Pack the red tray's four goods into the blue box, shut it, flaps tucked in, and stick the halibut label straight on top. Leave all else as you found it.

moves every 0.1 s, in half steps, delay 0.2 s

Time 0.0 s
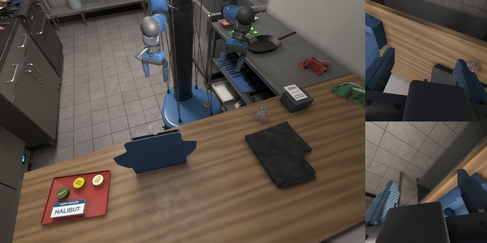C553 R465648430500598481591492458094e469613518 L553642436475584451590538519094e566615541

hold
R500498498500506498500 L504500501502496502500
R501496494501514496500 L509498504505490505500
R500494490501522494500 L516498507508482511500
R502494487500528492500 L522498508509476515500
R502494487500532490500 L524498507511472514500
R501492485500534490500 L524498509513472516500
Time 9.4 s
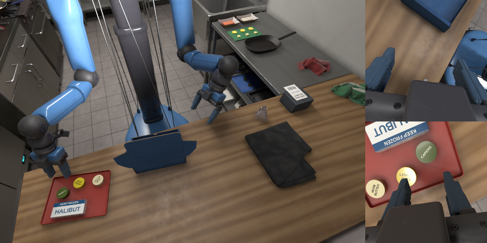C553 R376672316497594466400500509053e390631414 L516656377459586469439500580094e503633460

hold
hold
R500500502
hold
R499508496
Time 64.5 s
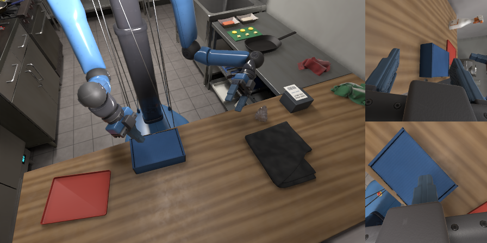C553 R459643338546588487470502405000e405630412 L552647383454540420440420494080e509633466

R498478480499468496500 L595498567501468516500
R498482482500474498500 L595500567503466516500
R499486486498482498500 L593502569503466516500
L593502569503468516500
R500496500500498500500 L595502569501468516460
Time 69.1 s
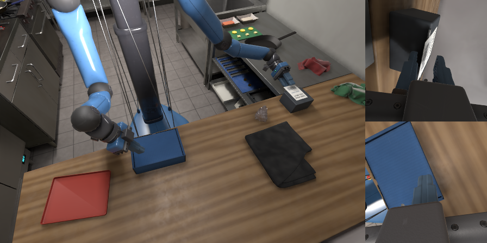C553 R458651332550587500500500400000e407639399 L642673436531523408508403478028e550630481

hold
hold
hold
hold
hold
hold
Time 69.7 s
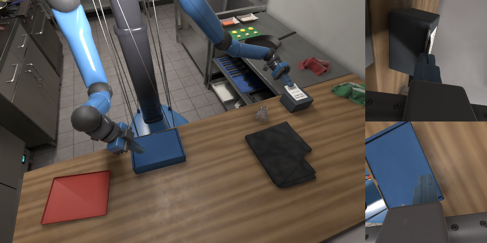C553 R458651332550587500500500400000e407639399 L643673436531523408508403478000e550630481

L498486500502500502500
L496466499507500503500
L486444493511502504500
L474428485513502505500
L459418478511500504500
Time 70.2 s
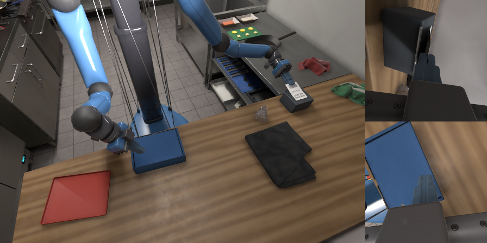C553 R458651332550587500500500400000e407639399 L642668436531527409509404475000e548632480

L445414472507500503500
L434418468507502503500
L428424466504502501500
L420440457504502501500
L412460448504502501500
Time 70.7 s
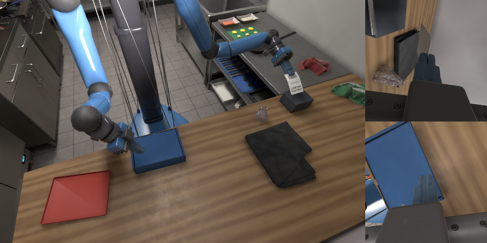C553 R458651332550587500500500400000e407639399 L628646429529537412512407465000e534640477

L407478443502502502500
L406490439502502502500
L406496439504502501500
L406500439504504501500
L406502439504504501500
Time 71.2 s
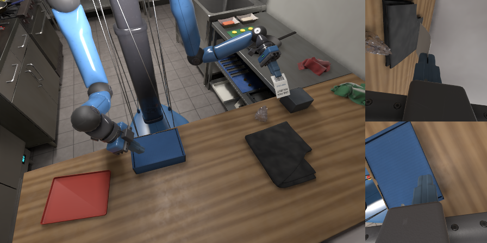C553 R458651332550587500500500400000e407639399 L603639414528541413513409461000e516647472

L406502439504502501500
L405504442504502501500
L405508442502502502500
L407512441502502502500
L407514441502502502500
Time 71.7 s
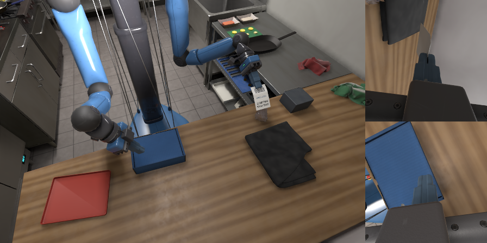C553 R458651332550587500500500400000e407639399 L577640398527545415513411457000e497649474

L407516443502502502500
L404518448
L403518452
L399518455502502502500
L396518460
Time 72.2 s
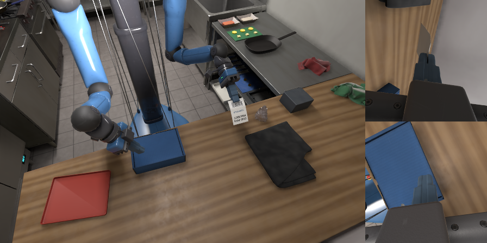C553 R458651332550587500500500400000e407639399 L550644382526547416514412455000e485648484

L395518464
L395518466500502500500
L393516466500504500500
L394516468
L395516466
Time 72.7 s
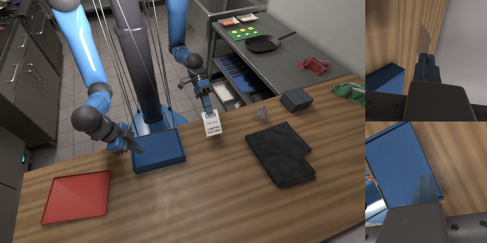C553 R458651332550587500500500400000e407639399 L522649372525548416513412454000e490646495

L397514464498502500500
L397512464
L399514463498502500500
L398512461
L400512461498502500500
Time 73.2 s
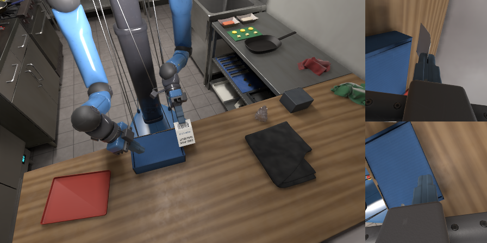C553 R458651332550587500500500400000e407639399 L493653363524547415513412455000e499648489

L405512464
L423510471
L445506480500502500500
L472502491
hold
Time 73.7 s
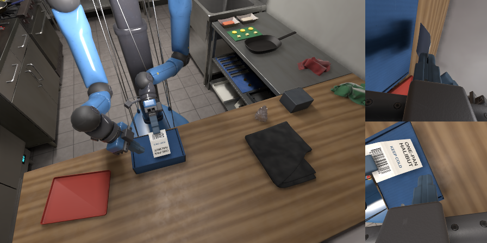C553 R458651332550587500500500400000e407639399 L469656354523546414512411456000e495649472

hold
L502500500
R500502502 L500502500
R510510508 L498512502
R523520514 L497522507498502500500
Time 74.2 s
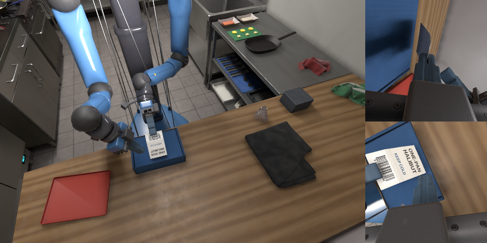C553 R458651332550587500500500400000e407639399 L467656353523546414512411456000e493649470

R535526520498498502500 L496528513
R540532525 L497530515
R540536525500500502500 L497528515
R537538523501500504500 L497530515
R528536517 L496528513
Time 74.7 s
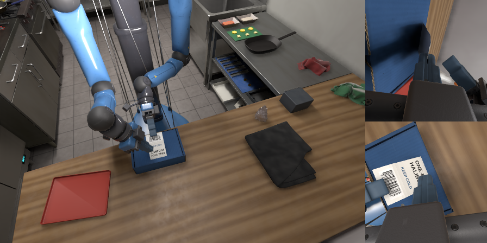C553 R466658337549587500501500400000e409640403 L466663356522545413512411457000e495649473

R519536513 L496528511
R511536506 L498528509
R505536503 L498524509
R500532502
R500528500 L498504502500500500510
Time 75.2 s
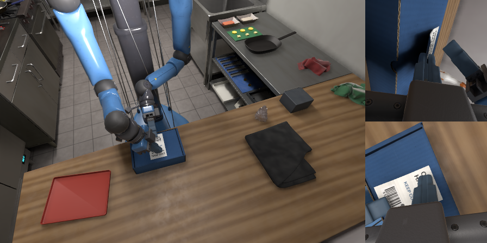C553 R472668340547588501501500400000e410642407 L465671359522545413512411457000e497649476

R500520500 L500500500
R498514500
R498508500
hold
hold
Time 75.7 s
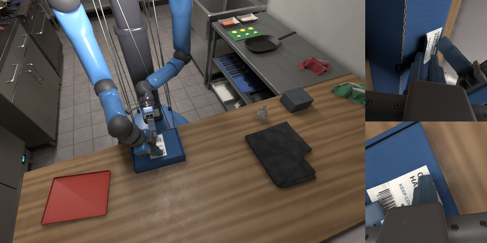C553 R472674341548588501501500400000e409643409 L465672359522545413512411457010e497649476

hold
hold
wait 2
L496498513500506500500
L495500527500514500500
L494500540500520500500
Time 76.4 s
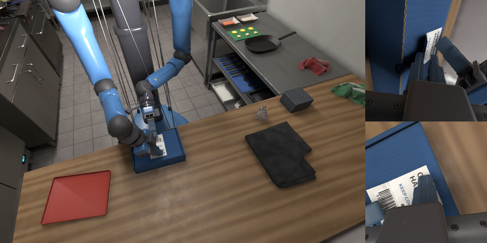C553 R472674341548588500501500400000e409643409 L465672359521545413511411457010e497649476

L493500548500524500500
L494504550502526500500
L499508547502526500500
L511524533504526499500
L524540518508526500500
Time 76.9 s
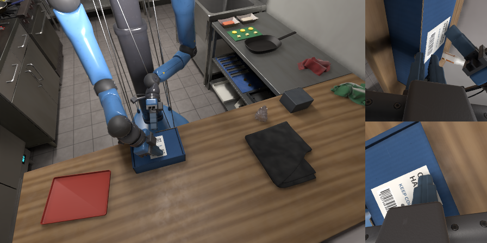C553 R472674341548588500501500400000e409643409 L463672372503546411502411454010e505647488

L528540507508522500500
L524532499506516499500
L516520491504508499500
L509508484502504500500
L504500487
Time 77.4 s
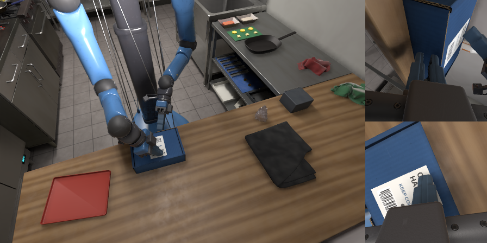C553 R472674341548588500501500400000e409643409 L469681375486551415492414450010e506645500

hold
hold
R501506504
R497504515
R494504530
R489506539 L499500496
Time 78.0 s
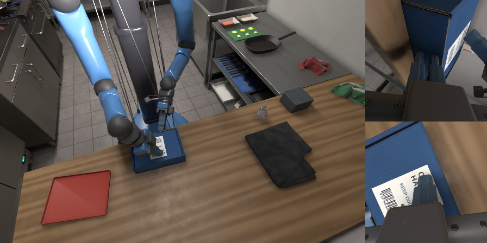C553 R472674340548588500501499400000e409643409 L470681374485551415491414450010e504645499

R488504543
R488504543
R490504543
R490504541
R490504541
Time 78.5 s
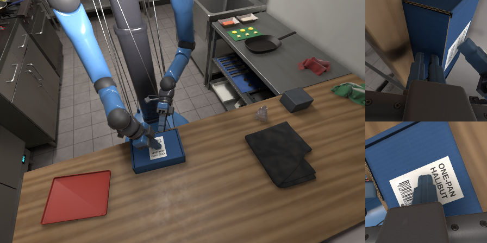C553 R470674350547588500501499400000e405646417 L470681373485551415492414450010e504645499

R489504539
R491502535
R494502522
hold
hold
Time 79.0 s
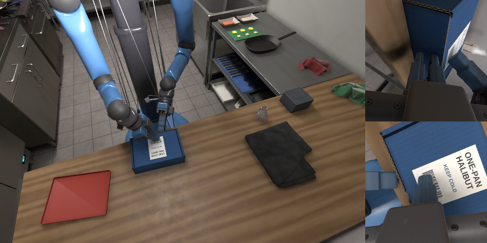C553 R467675360547588500501500400000e401648426 L470681373485551415492414450010e504645499

hold
R500486498500508500500 L506500517
R497470496500516500540 L515496534500500500540
R486458493500524500540 L537480542500500500540
R469454488500530500540 L557460540500500500540
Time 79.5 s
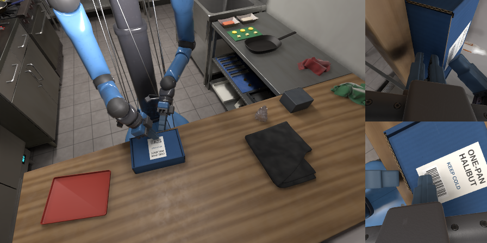C553 R467673360547588498497500400000e401648426 L471681375485551415491414450010e504645500

R452458483500534500540 L566448536500500500540
R441466479500534500540 L565446528500500500540
R434472478500534500528 L551454518500500500527
R434474478500534500500 L535468511
R449478482500528500500 L518484507
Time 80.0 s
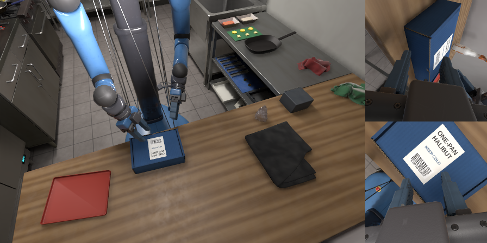C553 R455662356545588485468500405054e399648428 L487670385485551415492414449055e497640514

R465486487500518502500 L507496503
R482492493500510502500
R496498499
hold
hold
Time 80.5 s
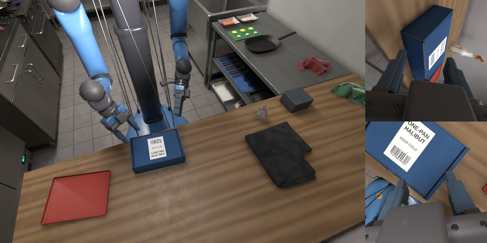C553 R445658353541588477451500413060e397649430 L490667386485551415492414449060e492639515

hold
hold
hold
hold
hold
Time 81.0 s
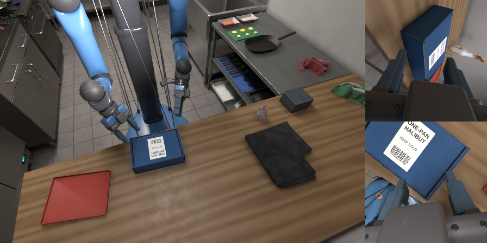C553 R445658353541588477451500413060e397649430 L490667386485551415492414449060e492639515

hold
hold
hold
hold
hold
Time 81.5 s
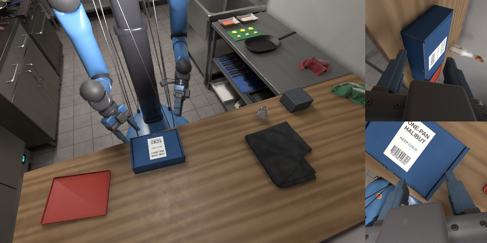C553 R445658353541588477451500413060e397649430 L490667386485551415492414449060e492639515

done
